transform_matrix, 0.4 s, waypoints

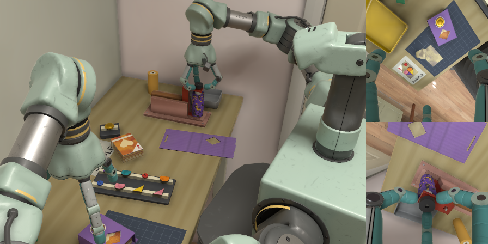R 481 -375 117, 0 0 -100, 98 17 0, 33, tips 0 -25 132, 21 12 132, -21 12 133. L 372 258 222, 0 0 -100, 0 -100 0, 142, tips 0 82 147, 71 -41 147, -71 -41 147. Base. Camera -25 615 744, 41 -72 -56, -86 -50 2
right matrix: -0.174 0.985 0.000 0.481 0.985 0.174 0.003 -0.375 0.003 0.000 -1.000 0.117; gripper: 0.033; thumb: 0.000 -0.025 0.132; index: 0.021 0.012 0.132; middle: -0.021 0.012 0.133
left matrix: 1.000 0.002 -0.003 0.372 0.002 -1.000 -0.002 0.258 -0.003 0.002 -1.000 0.222; gripper: 0.142; thumb: 0.000 0.082 0.147; index: 0.071 -0.041 0.147; middle: -0.071 -0.041 0.147
base: 0.000 0.000 0.000

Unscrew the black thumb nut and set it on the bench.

right matrix: -0.195 0.981 -0.002 0.480 0.981 0.195 0.003 -0.375 0.003 -0.001 -1.000 0.116; gripper: 0.021; thumb: 0.000 -0.019 0.132; index: 0.016 0.009 0.132; middle: -0.015 0.009 0.133
left matrix: 1.000 0.002 -0.002 0.372 0.002 -1.000 -0.002 0.258 -0.002 0.002 -1.000 0.222
